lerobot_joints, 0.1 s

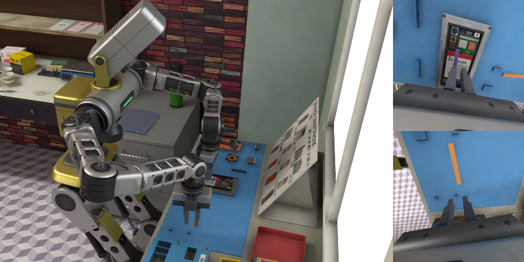R joints 101 56 -111 112 -88 76 -43, 409 -242 55, 0 0 -100, 99 13 0, 21. L joints 76 17 -83 98 77 -94 80, 404 9 42, 0 0 -100, 0 -100 0, 11. Torso joints 351. Base. Camera 658 -1200 994, -21 82 -53, 97 26 2
{"right_j1.pos": 101.2, "right_j2.pos": 56.0, "right_j3.pos": -111.5, "right_j4.pos": 111.7, "right_j5.pos": -88.3, "right_j6.pos": 76.5, "right_j7.pos": -43.2, "right_grip.pos": 19, "left_j1.pos": 76.0, "left_j2.pos": 16.6, "left_j3.pos": -83.2, "left_j4.pos": 97.5, "left_j5.pos": 77.0, "left_j6.pos": -94.4, "left_j7.pos": 79.7, "left_grip.pos": 10, "t1.pos": 351.1, "forward.pos": 0.0, "left.pos": 0.0, "turn_left.pos": 0.0}

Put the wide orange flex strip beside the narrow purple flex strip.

{"right_j1.pos": 101.2, "right_j2.pos": 55.5, "right_j3.pos": -111.3, "right_j4.pos": 111.7, "right_j5.pos": -88.2, "right_j6.pos": 76.5, "right_j7.pos": -42.6, "right_grip.pos": 19, "left_j1.pos": 76.1, "left_j2.pos": 17.2, "left_j3.pos": -83.0, "left_j4.pos": 97.7, "left_j5.pos": 77.2, "left_j6.pos": -94.5, "left_j7.pos": 79.2, "left_grip.pos": 10, "t1.pos": 351.3, "forward.pos": -0.2, "left.pos": 0.0, "turn_left.pos": 0.0}
